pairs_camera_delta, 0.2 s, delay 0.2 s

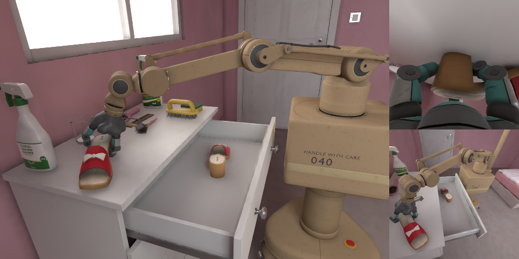R -304 51 821, -37 87 32, -11 30 -95, 58, tips 0 -41 119, 33 19 118, -34 20 118. Camera 534, -5 -92 -38

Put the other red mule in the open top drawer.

position x=+30 y=-45 z=-21 rotation rx=-0.2 ry=-0.1 rz=+0.0 grip=-16 thumb thumb_x=+0 thumb_y=+20 thumb_z=-9 index index_x=-21 index_y=-13 index_z=-13 middle middle_x=+21 middle_y=-13 middle_z=-12
